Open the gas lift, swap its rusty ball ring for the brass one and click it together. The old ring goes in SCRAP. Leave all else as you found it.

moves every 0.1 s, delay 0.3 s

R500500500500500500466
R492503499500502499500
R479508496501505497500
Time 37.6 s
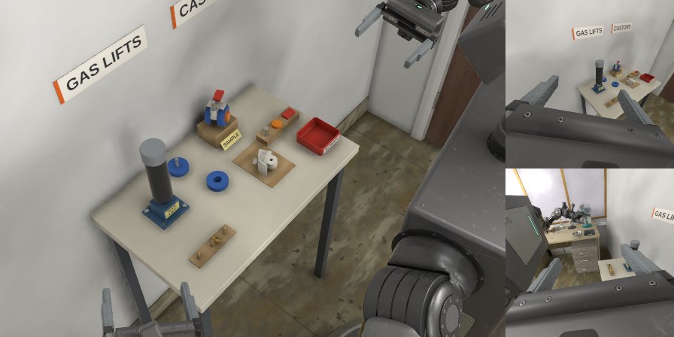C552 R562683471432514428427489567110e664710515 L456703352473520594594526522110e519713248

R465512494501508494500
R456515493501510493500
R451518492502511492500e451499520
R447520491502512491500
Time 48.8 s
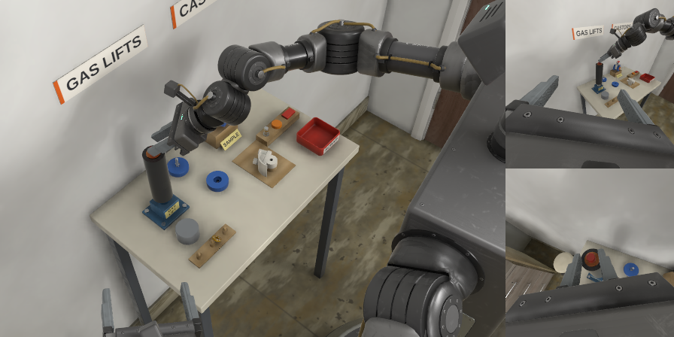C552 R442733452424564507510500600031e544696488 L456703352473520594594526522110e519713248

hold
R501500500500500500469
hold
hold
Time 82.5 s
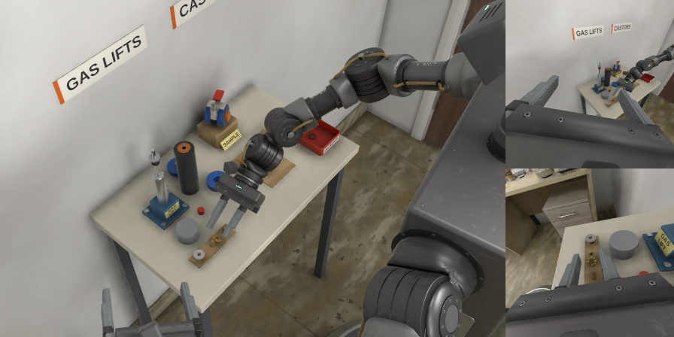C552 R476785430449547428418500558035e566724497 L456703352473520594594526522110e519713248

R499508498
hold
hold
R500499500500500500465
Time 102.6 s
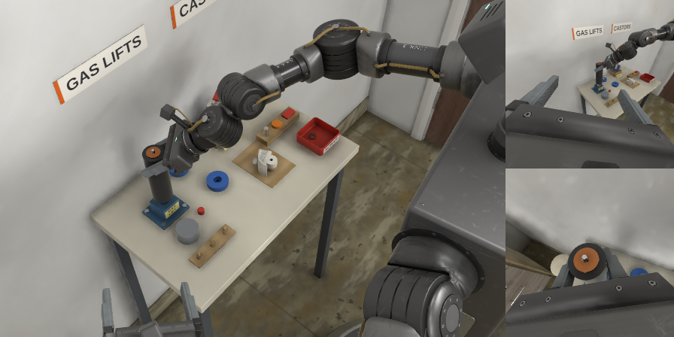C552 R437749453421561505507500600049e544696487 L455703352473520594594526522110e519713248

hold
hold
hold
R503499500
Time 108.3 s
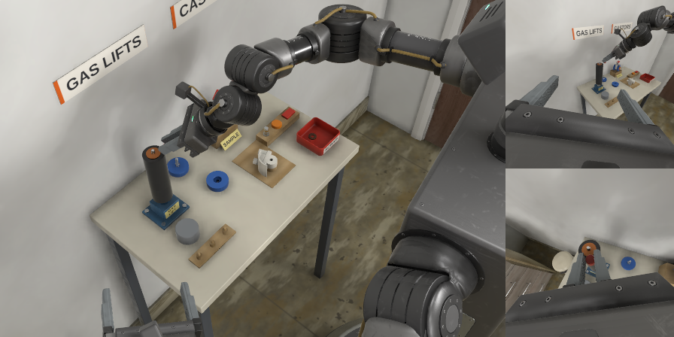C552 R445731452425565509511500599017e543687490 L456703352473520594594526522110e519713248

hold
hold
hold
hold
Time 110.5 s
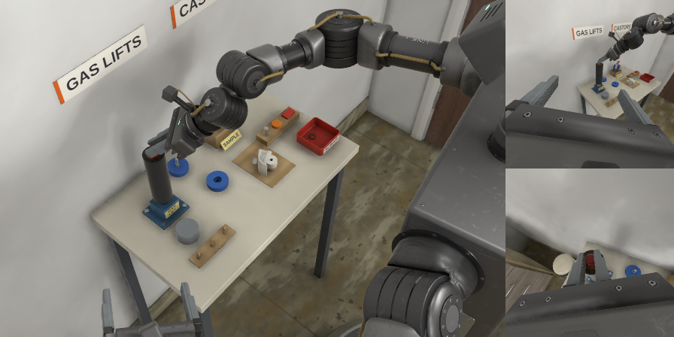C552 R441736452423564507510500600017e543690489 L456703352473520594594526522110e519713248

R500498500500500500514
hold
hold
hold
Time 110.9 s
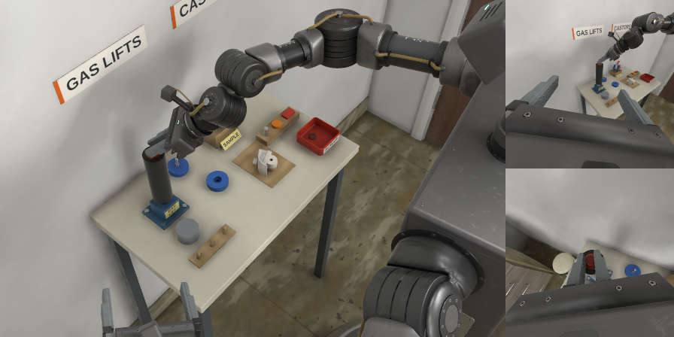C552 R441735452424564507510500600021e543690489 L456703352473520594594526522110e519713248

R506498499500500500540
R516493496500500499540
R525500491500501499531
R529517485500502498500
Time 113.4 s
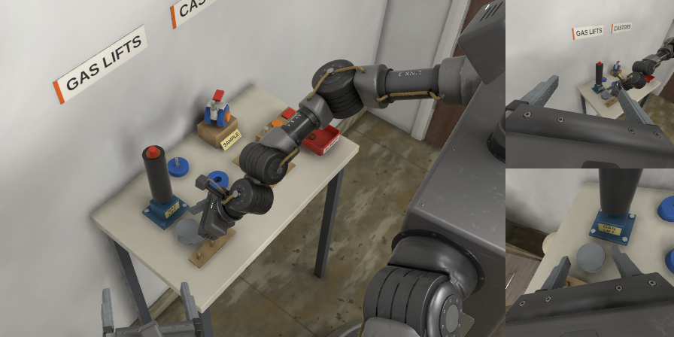C552 R457787434430570512517500599076e545716475 L456703352473520594594526522110e519713248

R498503500
hold
R500499501500500500460
R500500500500500500460
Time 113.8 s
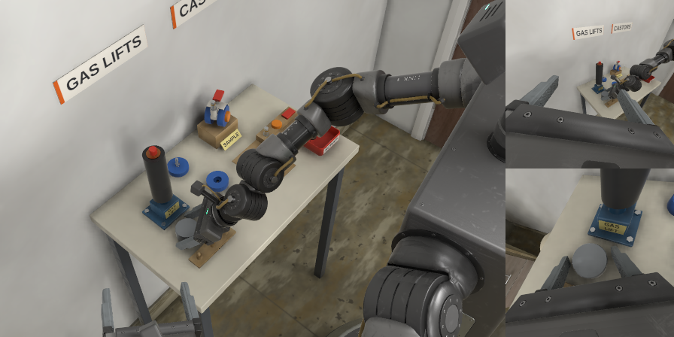C552 R455792435430570512517500599076e544717472 L456703352473520594594526522110e519713248

R500500500500500500460
hold
R500500500500500500460
R500500501500500500490
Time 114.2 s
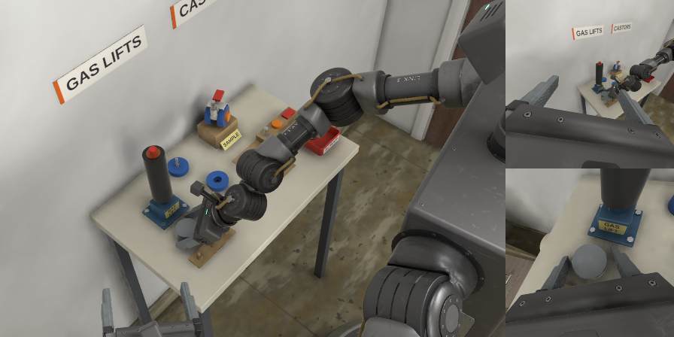C552 R455792435430570512517500599060e544717472 L456703352473520594594526522110e519713248

R501500501500500500490
R501500500500500500490
R500500500
hold
hold
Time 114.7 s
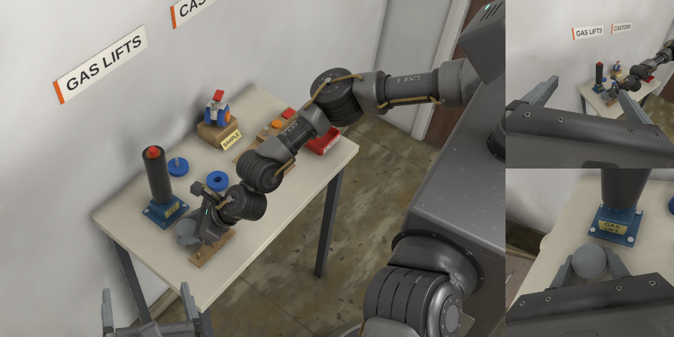C552 R455792435430570512517500599056e545717473 L456703352473520594594526522110e519713248

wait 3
R500495500
R500490500
R500480500
R500472500
R500459500
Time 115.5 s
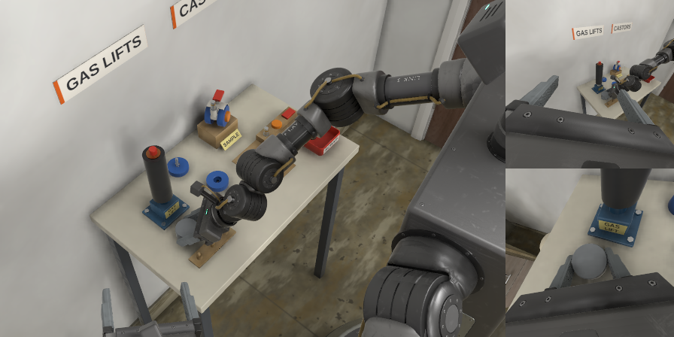C552 R455791435430570512517500599055e544716473 L456703352473520594594526522110e519713248

R500448501
R500441500e493474509
R500439500
R500440500
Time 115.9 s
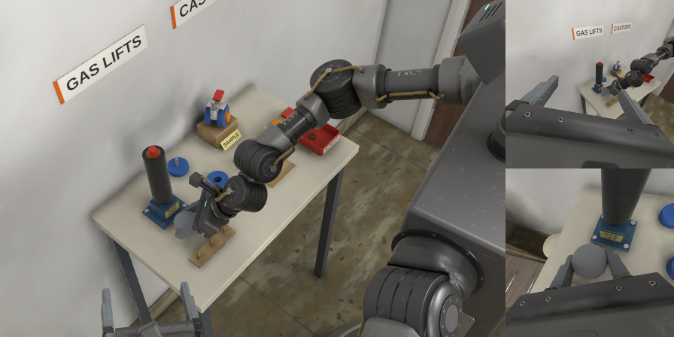C552 R455779435430570512517500599055e544711477 L456703352473520594594526522110e519713248

R500440501
R498440502
R495441506500500499500
R487447514500498499500
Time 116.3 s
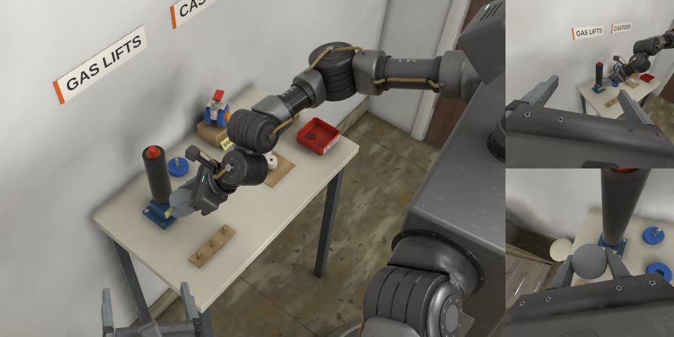C552 R455756435430570511516500599055e541701479 L456703352473520594594526522110e519713248

R480454524500497499500
R472470535500496500500
R468484539500495500500
R473501533500496501500
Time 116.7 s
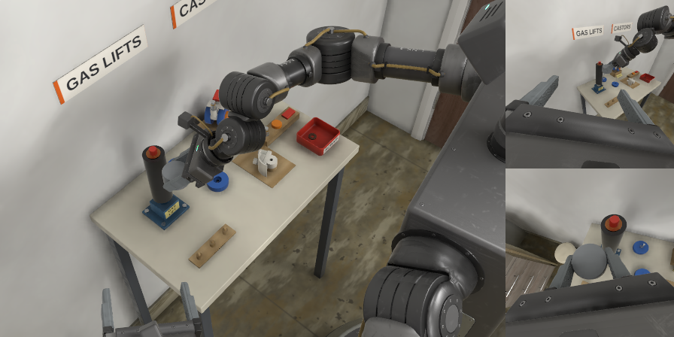C552 R452734438430571511515500599055e538688481 L456703352473520594594526522110e519713248

R482508522500497501500
R492509509
R497504503
hold
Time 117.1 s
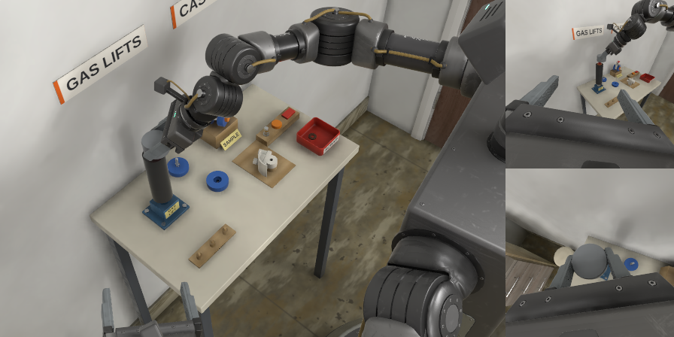C552 R441729451430571507510500600055e539685484 L456703352473520594594526522110e519713248

hold
hold
R500508500
R501515500
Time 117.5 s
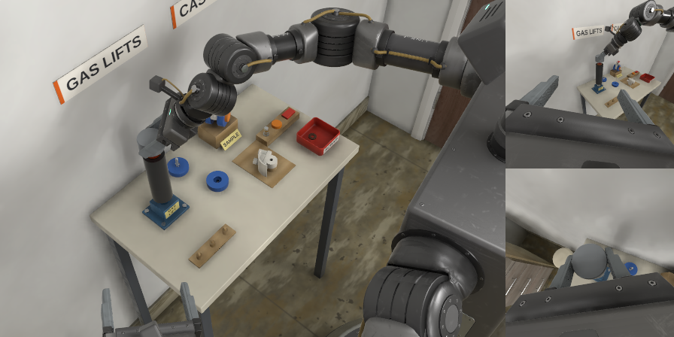C552 R440731452430571506509500600055e540685484 L456703352473520594594526522110e519713248

R501520500
R501519501
R500518501
R501516500
R500514500
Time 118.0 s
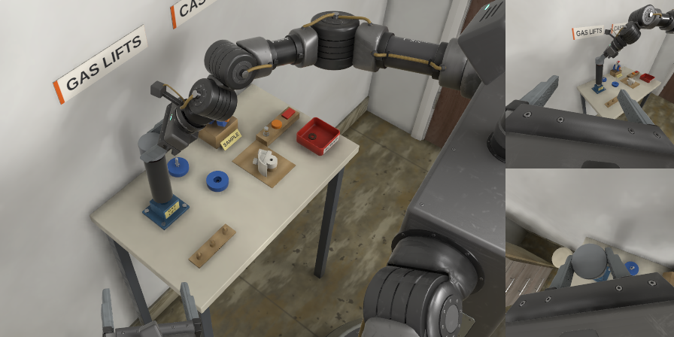C552 R440736452430571506509500600055e540689484 L456703352473520594594526522110e519713248

R501518500
R501518500
hold
hold
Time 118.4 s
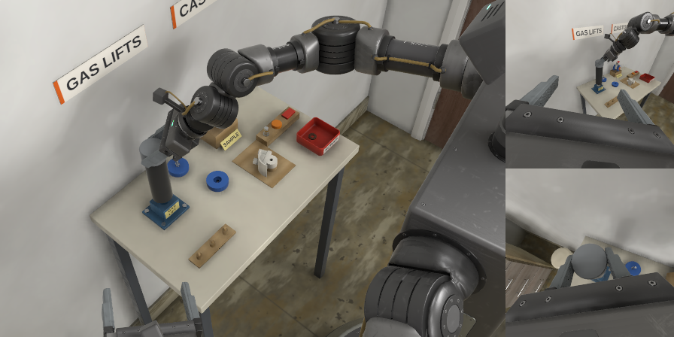C552 R440739452429570506509500600056e541691484 L456703352473520594594526522110e519713248

R501513500
R501507500
R501502500
R501497500
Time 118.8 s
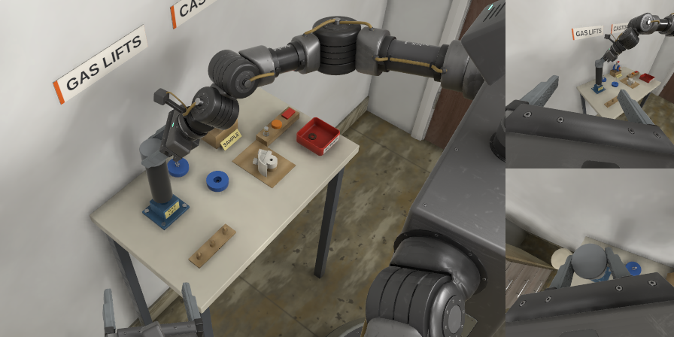C552 R440739452428569507509500600055e541691485 L456703352473520594594526522110e519713248

R501496500
hold
hold
R501497500
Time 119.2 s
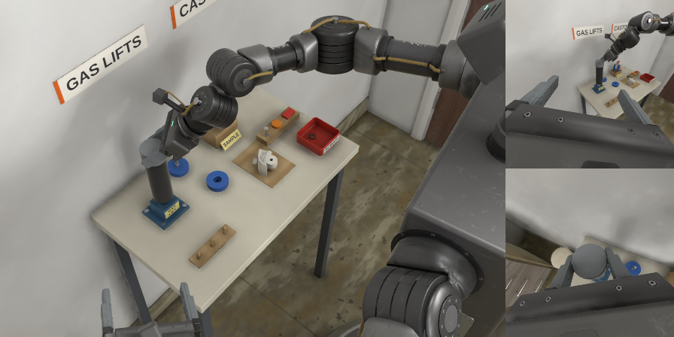C552 R440739452429570506509500600055e541691485 L455704352473520594594526522110e519713248

hold
hold
R501497500500500500521
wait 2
R502501500500500499500
hold
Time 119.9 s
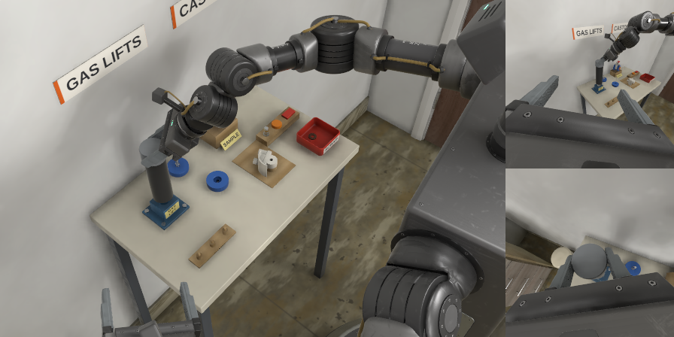C552 R439738452429570506509500600061e541690485 L455703352473520594594526522110e519713248

R500501500
R504496500500500500524
R511489499
R520480499
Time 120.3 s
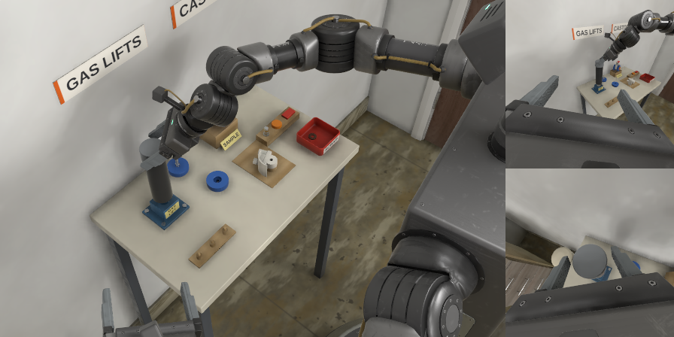C552 R440738453429571506509500600076e540690484 L456703352473520594594526522110e519713248

R528473497
R532468497
R533466497
R529470498e505476512
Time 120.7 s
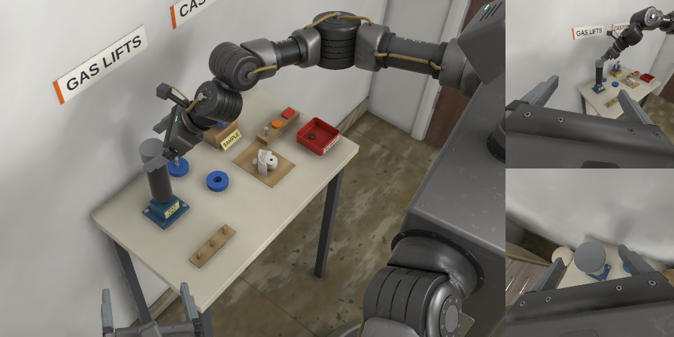C552 R445733452429570506509500600100e543688488 L456703352473520594594526522110e519713248

R523477498e504471510
R515486499e503474507
R507493499
hold
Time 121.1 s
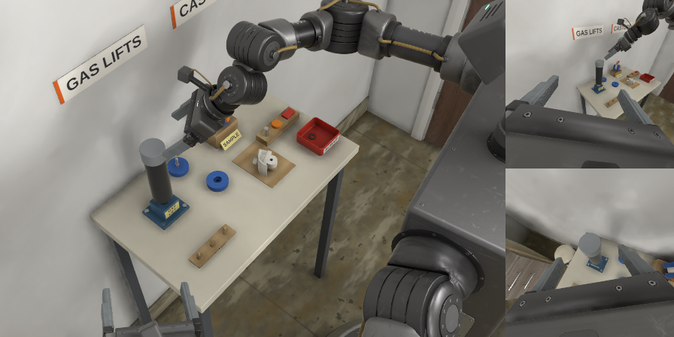C552 R456721451429570506509500600100e545680494 L456703352473520594594526522110e519713248

hold
hold
hold
hold
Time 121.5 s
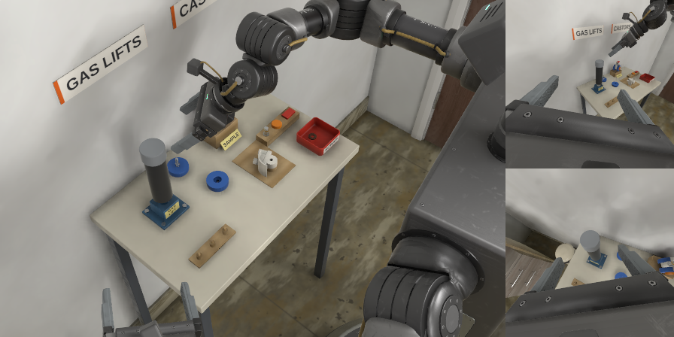C552 R459719451429570506509500600100e545676494 L456703352473520594594526522110e519713248

hold
hold
hold
hold
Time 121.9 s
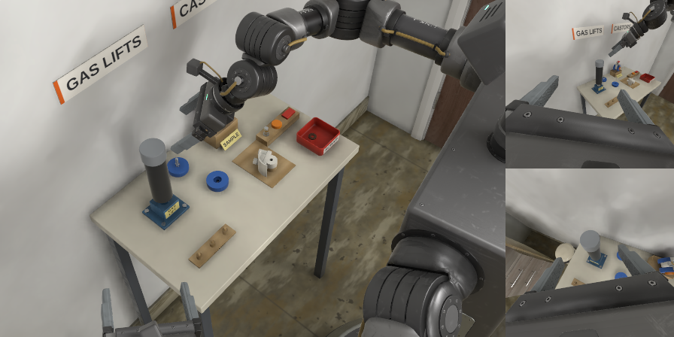C552 R459719451429571506509500600100e545676494 L456703352473520594594526522110e519713248

hold
hold
hold
hold
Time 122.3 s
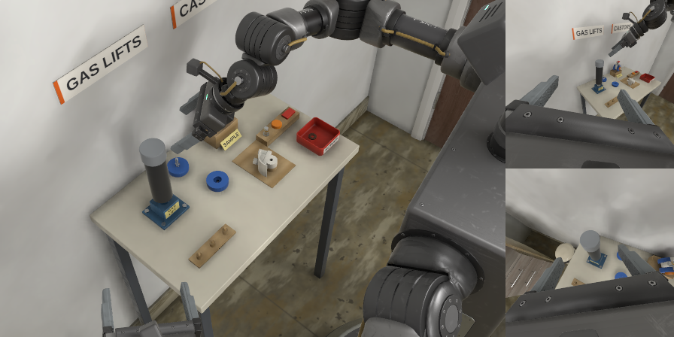C552 R459719451429571506509500600100e545676494 L456703352473520594594526522110e519713248

done
